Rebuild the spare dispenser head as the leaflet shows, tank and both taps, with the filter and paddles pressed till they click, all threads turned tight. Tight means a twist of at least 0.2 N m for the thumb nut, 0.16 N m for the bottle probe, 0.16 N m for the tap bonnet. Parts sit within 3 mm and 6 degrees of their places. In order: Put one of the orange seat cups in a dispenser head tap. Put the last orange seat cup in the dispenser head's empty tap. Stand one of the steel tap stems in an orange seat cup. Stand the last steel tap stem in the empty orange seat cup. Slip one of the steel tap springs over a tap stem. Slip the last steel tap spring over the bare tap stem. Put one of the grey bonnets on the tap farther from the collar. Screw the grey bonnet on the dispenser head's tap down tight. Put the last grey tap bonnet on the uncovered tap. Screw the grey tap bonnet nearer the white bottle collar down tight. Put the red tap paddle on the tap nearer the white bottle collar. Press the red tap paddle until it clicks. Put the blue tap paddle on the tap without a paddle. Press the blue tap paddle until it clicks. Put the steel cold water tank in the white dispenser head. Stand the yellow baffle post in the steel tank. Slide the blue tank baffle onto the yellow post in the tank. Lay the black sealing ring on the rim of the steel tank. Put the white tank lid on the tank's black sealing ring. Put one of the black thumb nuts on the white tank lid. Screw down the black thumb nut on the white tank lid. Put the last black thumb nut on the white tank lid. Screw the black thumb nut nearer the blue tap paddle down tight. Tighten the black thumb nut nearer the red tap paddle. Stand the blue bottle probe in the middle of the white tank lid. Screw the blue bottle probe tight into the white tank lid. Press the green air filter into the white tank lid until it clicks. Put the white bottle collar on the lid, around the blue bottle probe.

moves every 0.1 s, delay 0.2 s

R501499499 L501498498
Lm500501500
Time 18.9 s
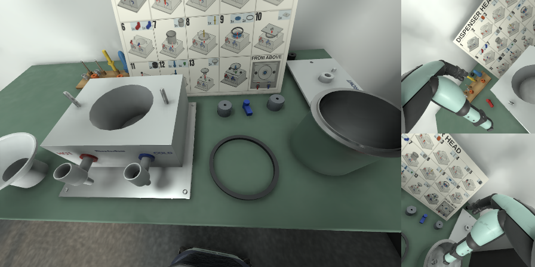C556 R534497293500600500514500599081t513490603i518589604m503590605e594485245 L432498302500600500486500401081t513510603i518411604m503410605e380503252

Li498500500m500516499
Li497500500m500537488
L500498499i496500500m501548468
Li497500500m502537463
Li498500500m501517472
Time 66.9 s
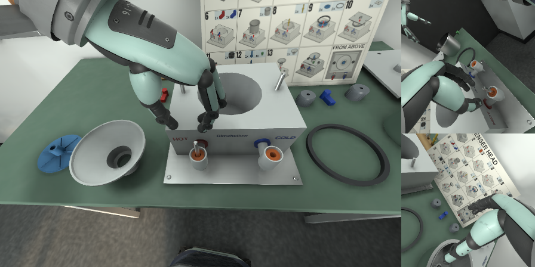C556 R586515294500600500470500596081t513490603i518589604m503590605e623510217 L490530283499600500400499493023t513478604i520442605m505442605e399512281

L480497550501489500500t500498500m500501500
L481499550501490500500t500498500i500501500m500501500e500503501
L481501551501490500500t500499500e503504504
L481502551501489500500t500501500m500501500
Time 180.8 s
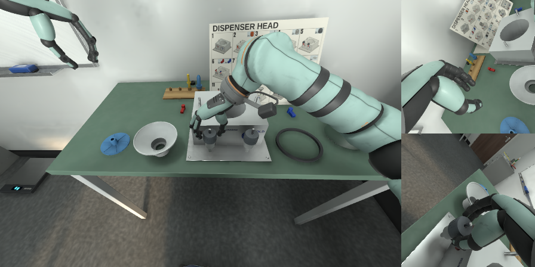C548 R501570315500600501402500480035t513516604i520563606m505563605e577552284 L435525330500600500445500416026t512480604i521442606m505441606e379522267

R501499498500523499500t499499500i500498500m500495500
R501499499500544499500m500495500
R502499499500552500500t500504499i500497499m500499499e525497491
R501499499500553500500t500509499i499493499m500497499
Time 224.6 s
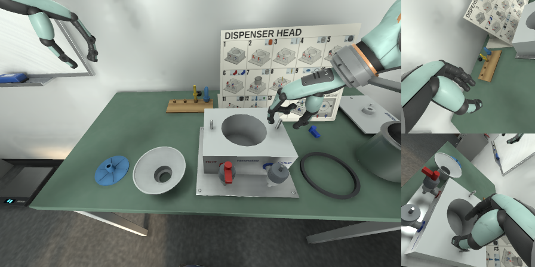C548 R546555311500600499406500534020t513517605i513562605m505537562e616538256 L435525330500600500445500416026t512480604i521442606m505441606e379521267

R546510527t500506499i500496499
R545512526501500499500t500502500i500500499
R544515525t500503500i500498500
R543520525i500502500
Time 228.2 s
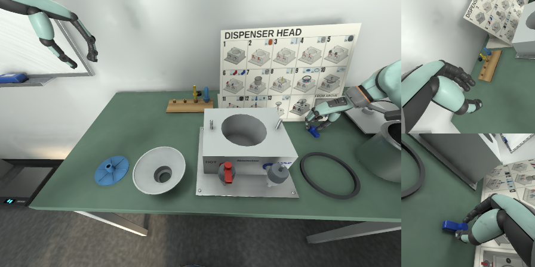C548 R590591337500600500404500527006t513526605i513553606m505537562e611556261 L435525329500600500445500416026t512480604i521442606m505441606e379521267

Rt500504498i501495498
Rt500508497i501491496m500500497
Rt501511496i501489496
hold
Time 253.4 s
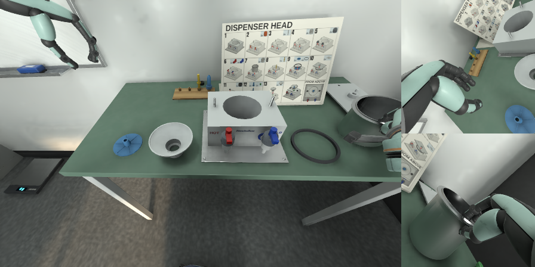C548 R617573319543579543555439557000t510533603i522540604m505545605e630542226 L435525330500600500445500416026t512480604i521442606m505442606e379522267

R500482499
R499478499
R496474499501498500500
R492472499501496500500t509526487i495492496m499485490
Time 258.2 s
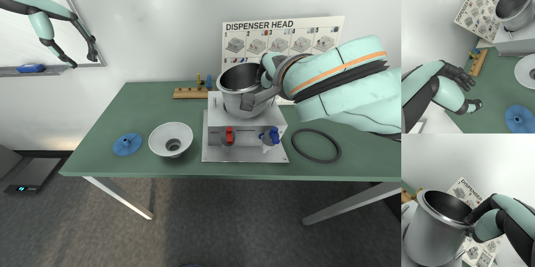C548 R531545331498585553507447585000t500538601i517536603m506543605e599544273 L435525329500600500445500416026t512480604i521442606m505442606e379521267

R504498500500500505500
R504498501500500506500t521522490
R504499502500500507500t522522489i498491495
R505499502500500507500
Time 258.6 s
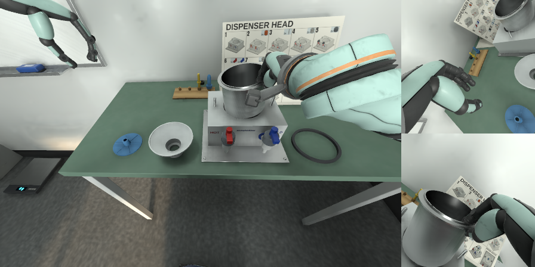C548 R532545332491585552512449585000t500537601i517538604m505543605e601546272 L435525330500600500445500416026t512480604i521442606m505442606e379521267

R505499501500500506500t524523489
R504499499500500505500t525523488i497495497
R503498498500500505500
R503498498501500504500
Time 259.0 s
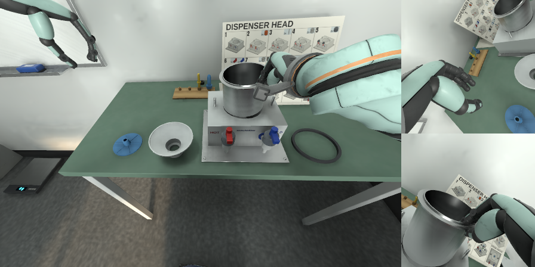C548 R533546333484584551516451586000t501537601i520537604m505543605e603548270 L435525330500600500445500416026t512480604i521442606m505442606e379521267

Ri497492496m499483488
R501498499500500501500t522523488m499482486
hold
Ri499489495m499481486
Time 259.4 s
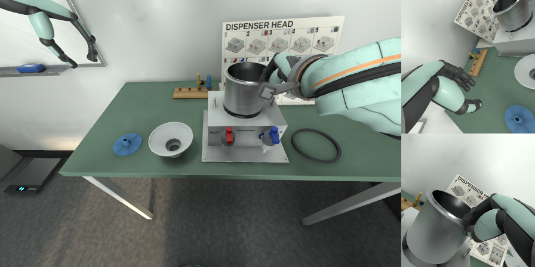C548 R534546333481584551517451586000t503537601i517540604m505544605e604549269 L435525330500600500445500416026t512480604i521442606m505441606e379521267

hold
R500498497501500500500
R500498496
R499498495501500499500
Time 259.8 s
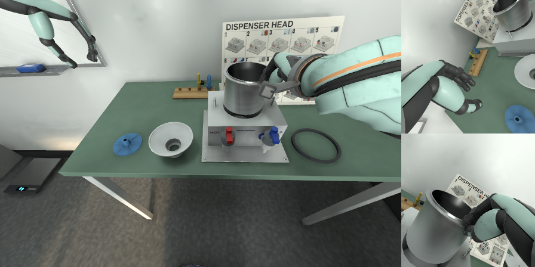C548 R534546333481584551517451586000t503537601i518539604m505544605e604549269 L435525330500600500445500416026t512480604i521442606m505441606e379521267

R499499495502500498500
R499499495
R500499496
R500499497
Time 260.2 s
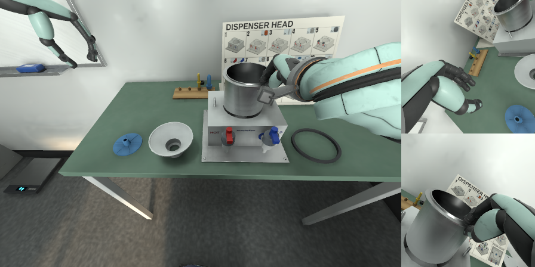C548 R533546331483583553516450585000t503537602i518539604m505544605e604549269 L435525330500600500445500416026t512480604i521442606m505441606e379521267

R500500498
R500500498
R500500498
R501501499
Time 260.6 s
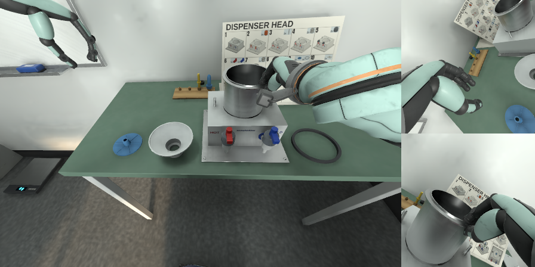C548 R533547331483583553516450585000t503537602i518539604m505544605e604550269 L435525330500600500445500416026t512480604i521442606m505442606e379521267

R501502499
R500503498
R500504498
R500502498
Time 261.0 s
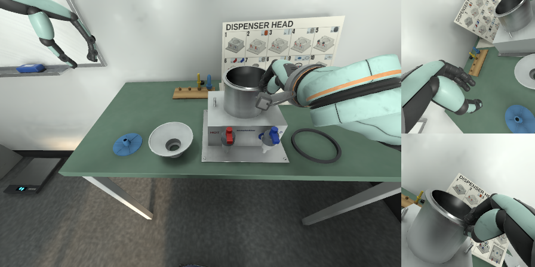C548 R533549331483583553516450585000t503537601i518539604m505544605e605551269 L435525330500600500445500416026t512480604i521442606m505441606e379521267

hold
R501498498
hold
hold
R500499499
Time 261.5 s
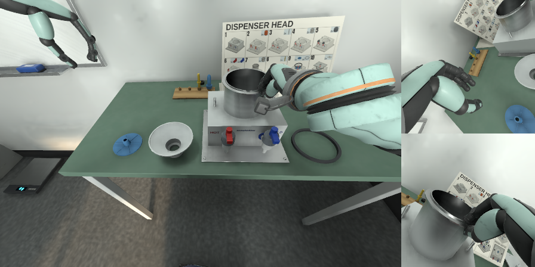C548 R533550331483583553516450585000t503537602i518539604m505544605e605552268 L435525330500600500445500416026t512480604i521442606m505441606e379521267

R500501499
R501502498
R501503498
R501504498
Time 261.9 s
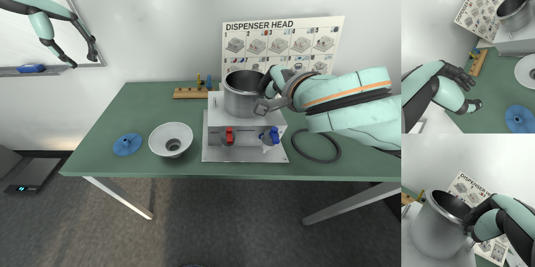C548 R533551331483583553516450585000t503537602i518539604m505544605e605553268 L435525330500600500445500416026t512480604i521442606m505441606e379521267

R500504498
R500503499
R500503499
R501503498
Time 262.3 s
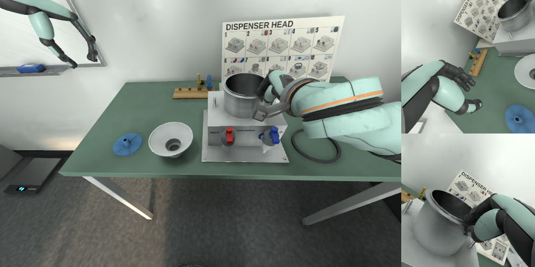C548 R533554331483583553516450585000t503537602i518539604m505544605e605554268 L435525330500600500445500416026t512480604i521442606m505441606e379521267

R501503498
R500503498
R500503498
R501503499
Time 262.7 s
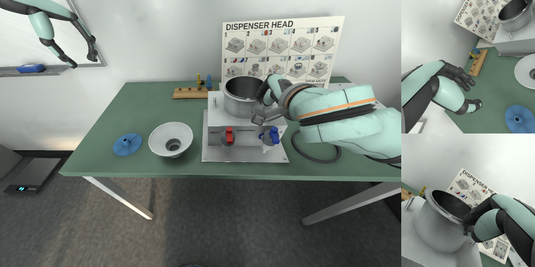C548 R533557331483583553516450585000t503537602i518539604m505544605e605556267 L435525330500600500445500416026t512480604i521442606m505442606e379521267

R501503499
R500503498
R500503498
R500503498
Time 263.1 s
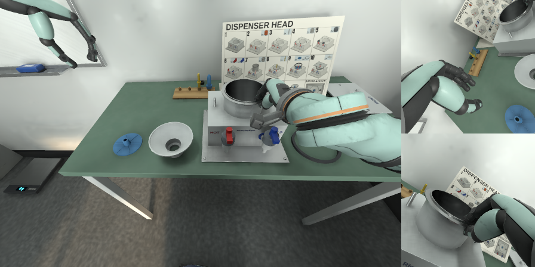C548 R533559331483583553516450585000t503537602i518539604m505544605e605558267 L435525330500600500445500416026t512480604i521442606m505441606e379521267

R500503498
R501503499
R501504499
R500504498
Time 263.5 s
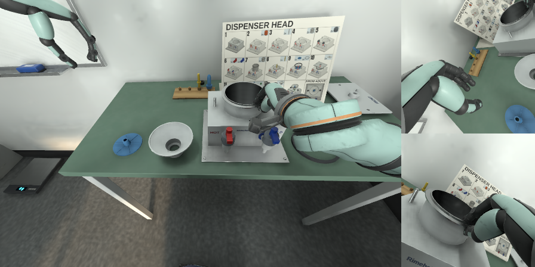C548 R534562331483583553516450585000t503537602i518539604m505544605e606559266 L435525330500600500445500416026t512480604i521442606m505442606e379521267

R500503498
R501503498
R501503498i498488494e501500499
R500503499
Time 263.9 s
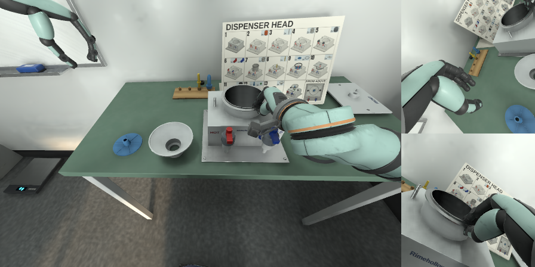C548 R534564331483583553516450585000t503537602i518539604m505544605e606561266 L435525330500600500445500416026t512480604i521442606m505441606e379521267

R500502499
R500503498
R501503498
R501502499
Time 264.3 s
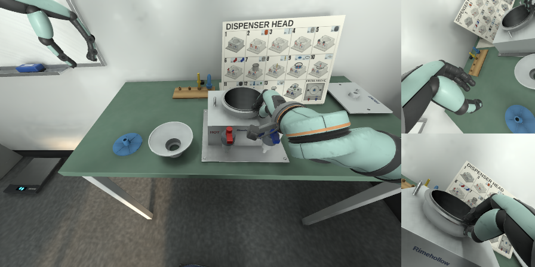C548 R533566331483583553516450585000t503537602i518539604m505544605e606561265 L435525329500600500445500416026t512480604i521442606m505441606e379521267

hold
R500498498
hold
hold
